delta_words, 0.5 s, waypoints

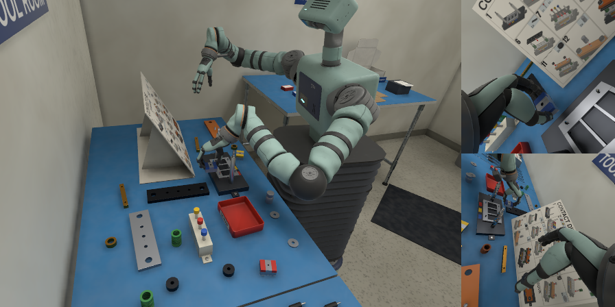R -79 378 1087, 0 100 0, -47 0 -88, 81, tips 13 -10 103, 18 89 104, 3 90 105. L -28 536 773, 0 100 0, 97 0 26, 34, tips 13 -15 104, 20 -62 105, 5 -62 105. Base. Camera 619, 4 53 85, 100 -7 0

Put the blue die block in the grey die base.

R away 1t500500500i500500500m500500500 L right 33 down 3 away 97 ccw 5 close 15t502473492i499514497m499514496 B500500500
